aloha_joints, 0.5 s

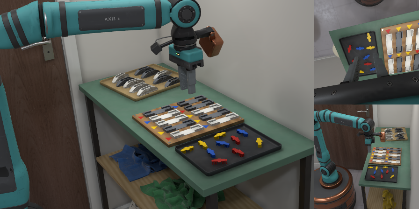R joints 14 -6 100 0 86 -17, 582 -128 220, 0 0 -100, -6 100 0, 31. Camera -30 -1305 761, 36 84 -40, 90 -43 -9
[0.238, -0.102, 1.738, -0.005, 1.505, -0.299, 0.29]

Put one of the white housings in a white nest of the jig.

[-0.051, -0.081, 1.802, 0.003, 1.416, -0.063, 0.29]
